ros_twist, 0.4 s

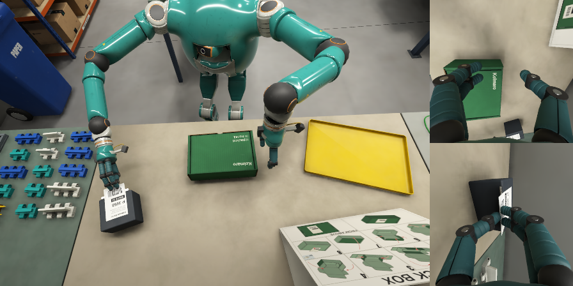R 782 -256 81, 84 44 -31, 28 14 95, 0, tips 0 -9 145, 12 6 147, -12 6 147. L 622 270 171, 14 4 -99, 97 20 14, 65, tips 0 42 145, 12 -41 147, -12 -40 147. Base. Camera 909 200 785, -43 -15 -89, -17 98 -9

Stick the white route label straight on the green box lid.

right_twist: {linear: {x: 0.005, y: 0.003, z: 0.034}, angular: {x: 0.00, y: 0.00, z: 0.00}}
right_gripper: {position: 0.000}
right_thumb: {thumb_x: 0.000, thumb_y: 0.005, thumb_z: -0.004}
right_index: {index_x: 0.000, index_y: 0.000, index_z: 0.000}
right_middle: {middle_x: 0.000, middle_y: -0.002, middle_z: -0.001}
left_twist: {linear: {x: 0.000, y: 0.000, z: 0.000}, angular: {x: 0.00, y: 0.00, z: 0.00}}
left_gripper: {position: 0.066}
left_thumb: {thumb_x: 0.000, thumb_y: 0.000, thumb_z: 0.000}
left_index: {index_x: 0.000, index_y: 0.000, index_z: 0.000}
left_middle: {middle_x: 0.000, middle_y: 0.000, middle_z: 0.000}
cmd_vel: {linear: {x: 0.000, y: 0.000}, angular: {z: 0.000}}
